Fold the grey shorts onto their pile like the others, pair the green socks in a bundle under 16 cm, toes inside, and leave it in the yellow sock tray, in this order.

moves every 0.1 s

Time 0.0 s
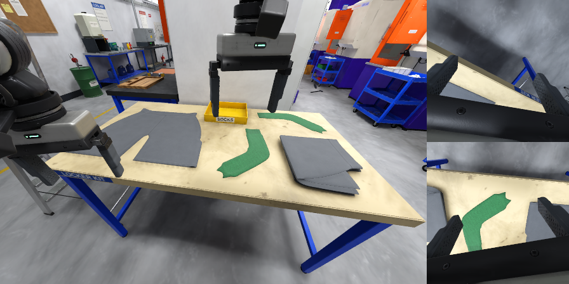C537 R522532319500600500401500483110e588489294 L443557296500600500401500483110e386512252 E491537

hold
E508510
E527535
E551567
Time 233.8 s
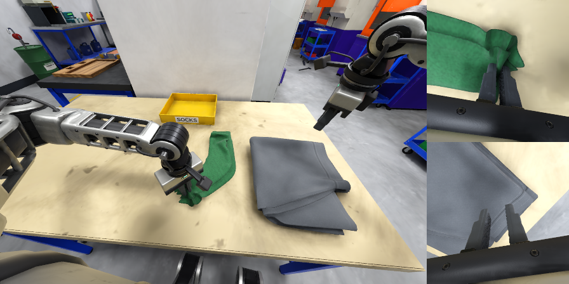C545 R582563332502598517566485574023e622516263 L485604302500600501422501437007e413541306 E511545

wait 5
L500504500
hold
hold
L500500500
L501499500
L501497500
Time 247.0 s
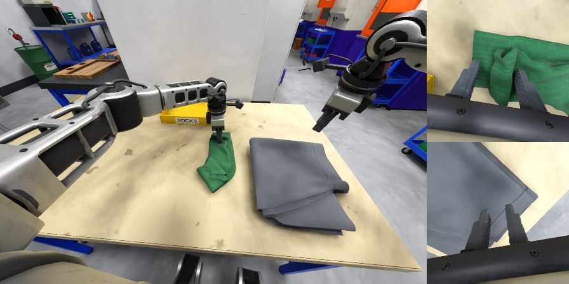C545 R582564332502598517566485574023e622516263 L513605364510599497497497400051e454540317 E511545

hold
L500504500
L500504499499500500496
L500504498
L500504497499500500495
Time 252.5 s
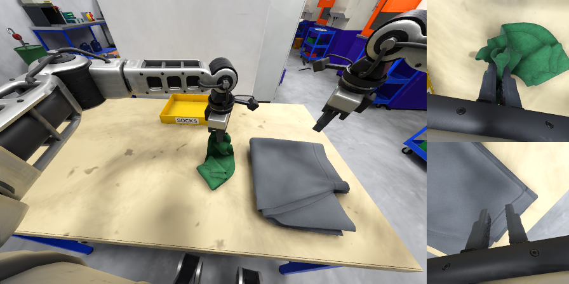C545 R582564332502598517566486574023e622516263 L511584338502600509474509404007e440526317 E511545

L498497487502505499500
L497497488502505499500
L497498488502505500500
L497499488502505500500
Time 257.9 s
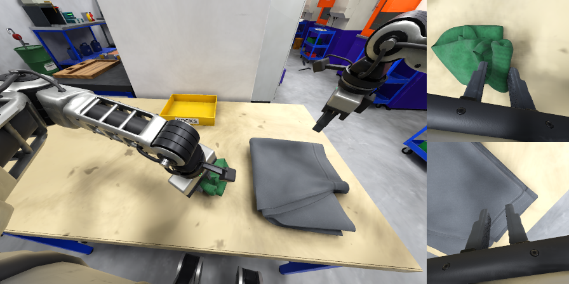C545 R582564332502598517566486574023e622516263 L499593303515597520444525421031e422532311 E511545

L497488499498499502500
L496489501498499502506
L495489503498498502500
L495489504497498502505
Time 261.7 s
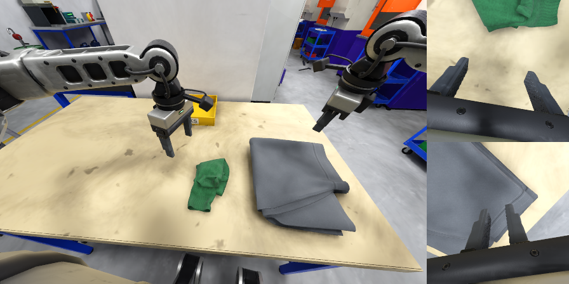C545 R582564332502598517566485574023e622516263 L482574323500600499459499409082e412522305 E511545

L519505497499501501497
L519506497
L518507498499501500496e516498508
L517508498
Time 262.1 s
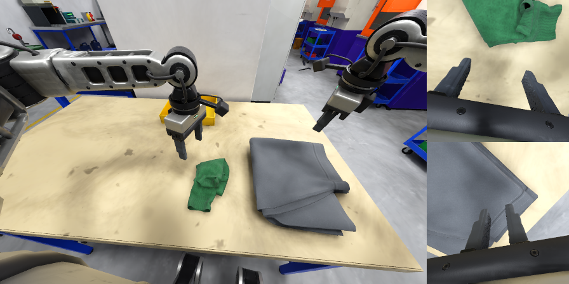C545 R582564332502598517566486574023e622516263 L490577322499600497458497409075e419522310 E511545

L517508498499501500497
L517509498498501501500
L516509498499501501496
L515509499499501500500
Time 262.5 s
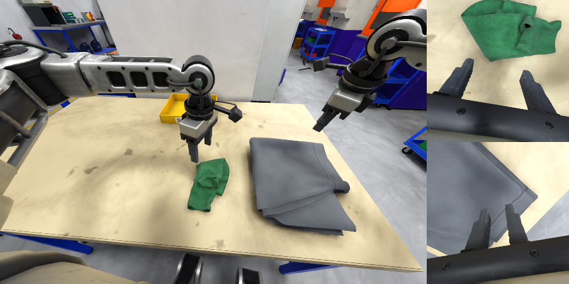C545 R582564332502598517566486574023e622516263 L498581321498600496457495410068e427523313 E511545

L514510499499501500500
L514511499
L514511499499501501500
L513512499498501501500
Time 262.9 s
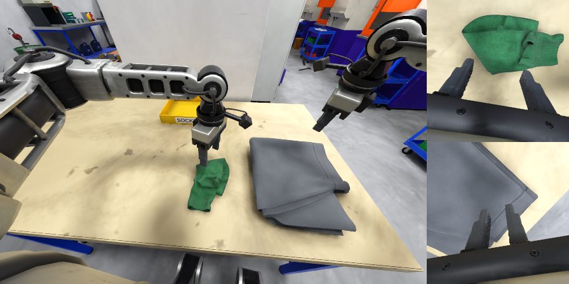C545 R582564332502598517566485574023e622516263 L504585321496600494456493411068e433525315 E511545

L513514499498501501497
L510516500498501501500
L506517500
L502517500
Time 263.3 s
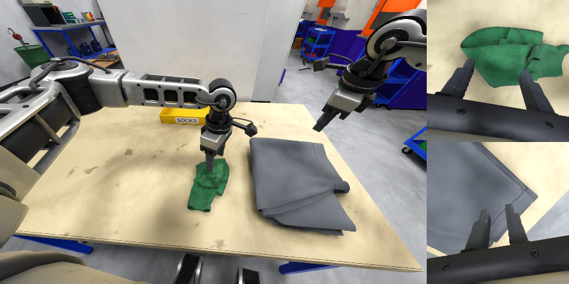C545 R582564332502598517566486574023e622516263 L507592321495599491455490411065e439529316 E511545

L501517500
L500517500
L500515500
L500511500
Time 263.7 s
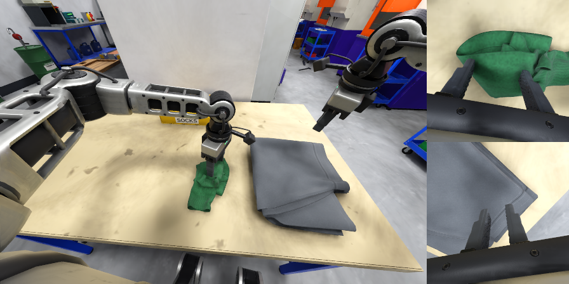C545 R582564332502598517566486574023e622516263 L507599320495600491455490411065e439533317 E511545

L500508500
hold
L500502500
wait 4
L500501500
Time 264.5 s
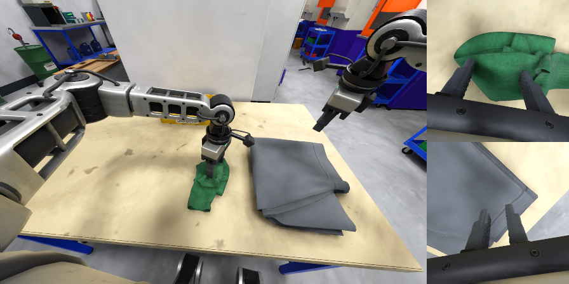C545 R582564332502598517566486574023e622516263 L507601321495600492455490411065e439534317 E511545

L500503500
L499504500
L499504500
L500504499
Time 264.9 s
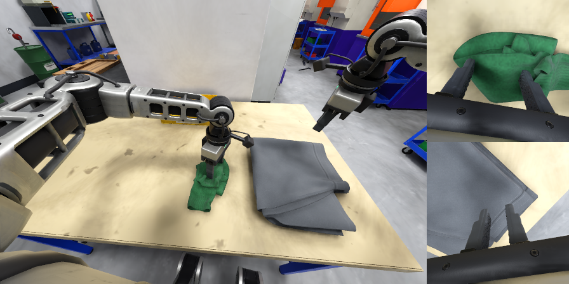C545 R582564332502598517566486574023e622516263 L507602321495600492455490411065e439535316 E511545

L500504499
hold
L499503500
hold
L500503500
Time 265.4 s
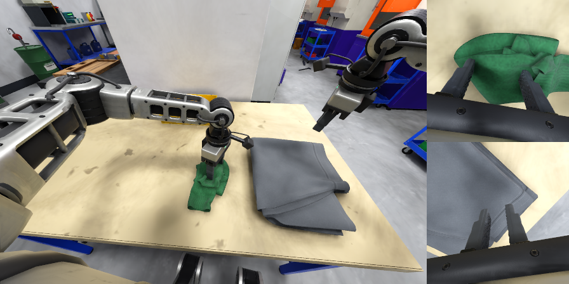C545 R582564332502598517566486574023e622516263 L507603321495600491455490411065e439535317 E511545

L500503500
L499504499
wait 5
L499503500500500500494
hold
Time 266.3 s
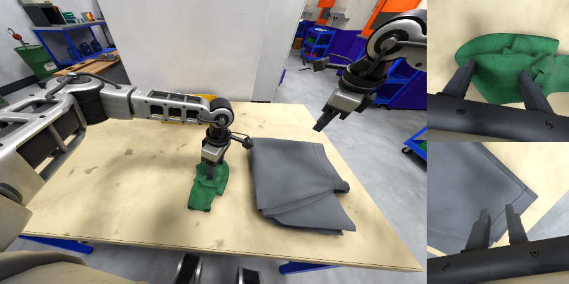C545 R582564332502598517566486574023e622516263 L507603320495600491455490411059e439535317 E511545

hold
hold
L500504500500500500495
L500503500
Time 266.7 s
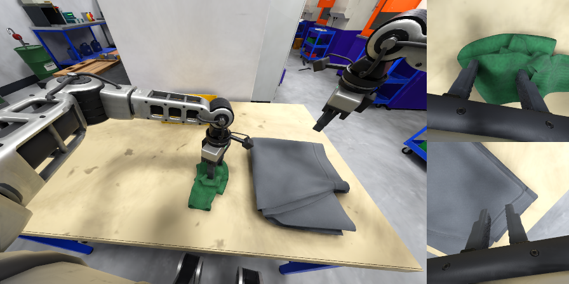C545 R582564332502598517566485574023e622516263 L507603320495599491455490411055e439535317 E511545

L500503500500500500493
hold
L500504501500500500495
hold
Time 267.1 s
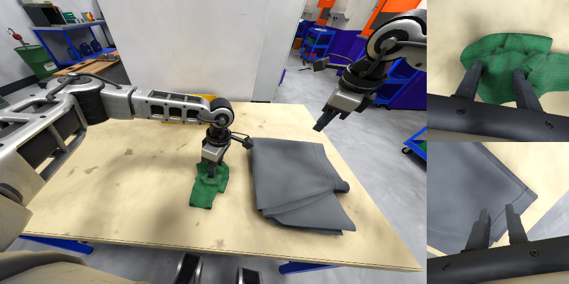C545 R582563332502598517566485574023e622516263 L507603320495599490455489411044e440535317 E511545

L499503501501500500493
hold
L500504501501500500495
hold
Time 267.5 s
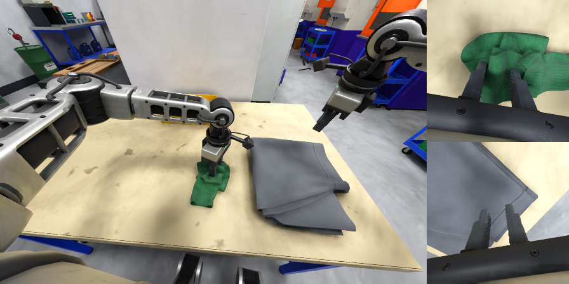C545 R582563332502598517566485574023e622516263 L507603320495599491455490411033e440535317 E511545

L500504501500500500493
hold
L499504501501500500494
hold
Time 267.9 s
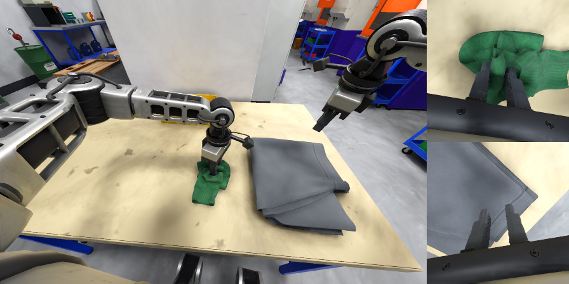C545 R582564332502598517566485574023e622516263 L507603320495599491455490411022e440535317 E511545

L500504501501500500493
hold
L500503501500500500493
hold
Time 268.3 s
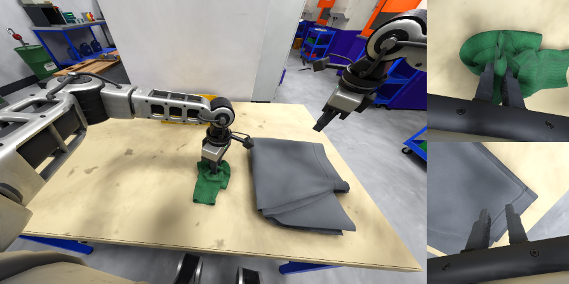C545 R582564332502598517566485574023e622516263 L507603320495599491455489412013e440535317 E511545

L499504501500500499494
hold
L500503500501500500495
L500504500501500500495
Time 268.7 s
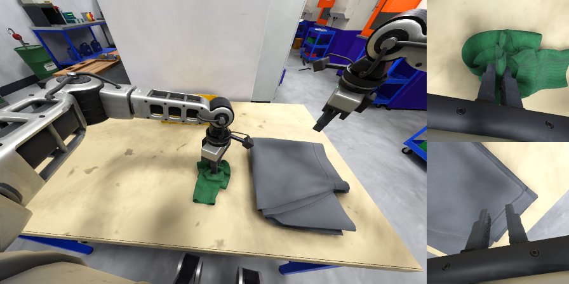C545 R582563332502598517566485574023e622516263 L507603320495599491455490412008e439535317 E511545

hold
L499503501500500500500
hold
L500504501
hold
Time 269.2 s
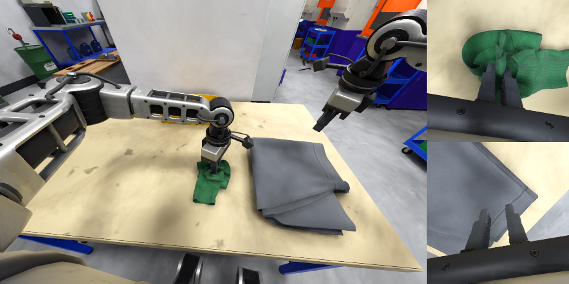C545 R582563332502598517566485574023e622516263 L507603320495599491455490412008e439535317 E511545

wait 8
L500501501
L500500502502500500500
L501499503503500499500
L501497503503500498500
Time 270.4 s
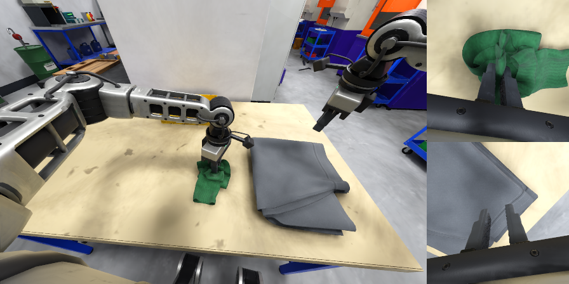C545 R582564332502598517566486574023e622516263 L507602321496600493455492411008e439534317 E511545

L501495504503500498500
L502494504504500498500
L503493504504500498500
L503493504504500498500
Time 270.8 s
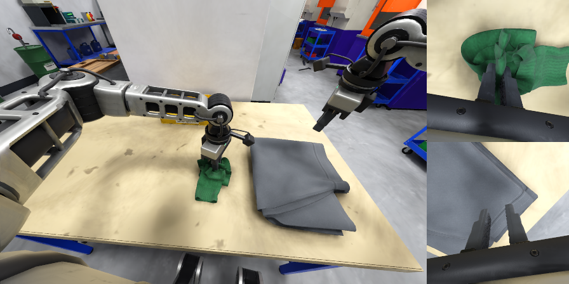C545 R582563332502598517566486574023e622516263 L508600322498600497454497411008e438533316 E511545

L502493505504500498500
L502493505504500498500
L502494505504500498500
L503495504504500498500
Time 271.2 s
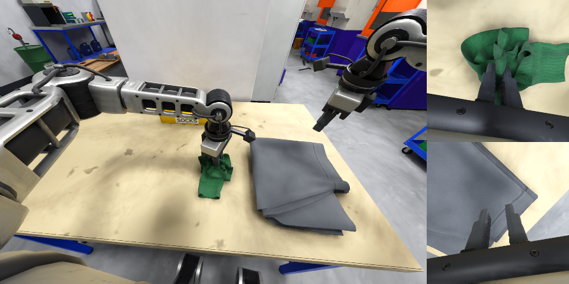C545 R582563332502598517566486574023e622516263 L509597324502600504455504411008e437531316 E511545

L503495504504500498500
L502494505504501498500
L502494505505501498500
L503495505505500498500
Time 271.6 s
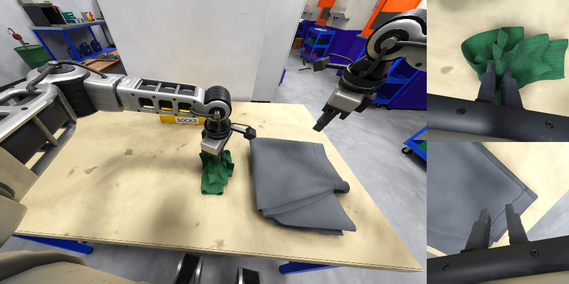C545 R582564332502598517566486574023e622516263 L510594326505599510454511412008e436530316 E511545

L503496505504500498500
L503496505504500497500
L502496505504500497500
L502497504503500498500
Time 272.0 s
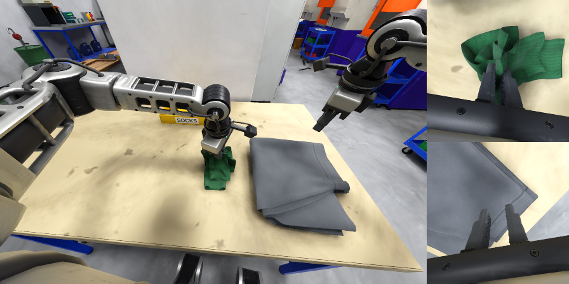C545 R582564332502598517566486574023e622516263 L511592328508598516455518413008e435529316 E511545

L502498503503500499500
L501499502
hold
hold
hold
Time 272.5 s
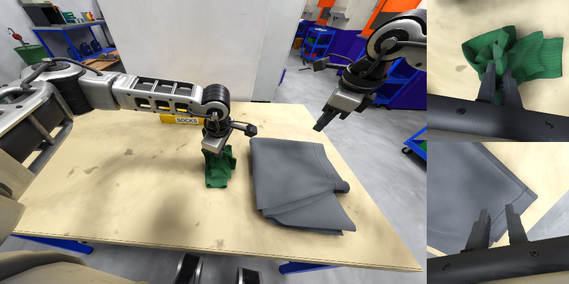C545 R582564332502598517566486574023e622516263 L512592329509598519455521413008e435529316 E511545

L500499501501499499500
L500499503502499499500
L500499504503499499500
L500499505504498499500
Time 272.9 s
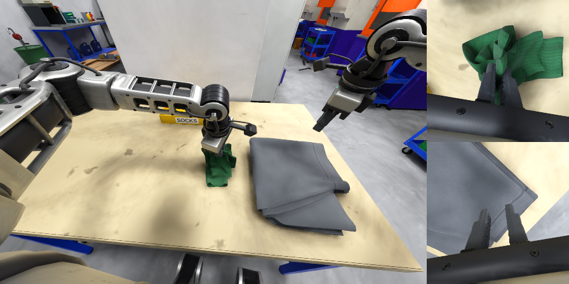C545 R582564332502598517566486574023e622516263 L512591331510597522457524413008e435529316 E511545

L499498505504497498500
L499498506505497497500
L499498507505497498500
L499498507505497498500
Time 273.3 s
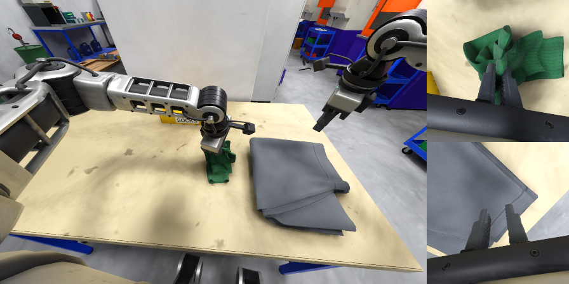C545 R582564332502598517566486574023e622516263 L511591333512595529462531413008e433529315 E511545

L499498507505496498500
L499498506505496498500
L500498506505497498500
L500498507506497497500
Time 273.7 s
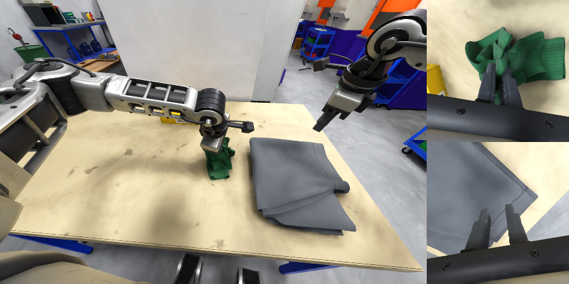C545 R582564332502598517566486574023e622516263 L511590336513592536467539414008e432529315 E511545

L499499507505497497500
L499499506505496498500
L499499506505496498500
L500499505505497498500
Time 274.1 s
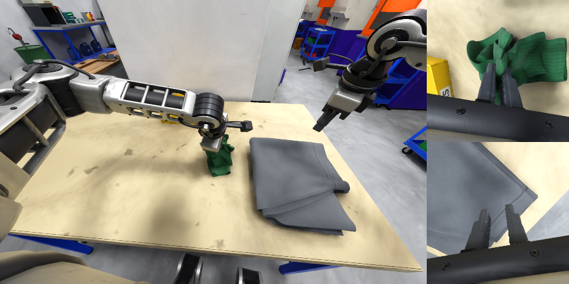C545 R582564332502598517566486574023e622516263 L511589339514589544473546415008e432529315 E511545

L499499506506497498500
L499499506506497499500
L499499506506498499500
L500499506506498498500
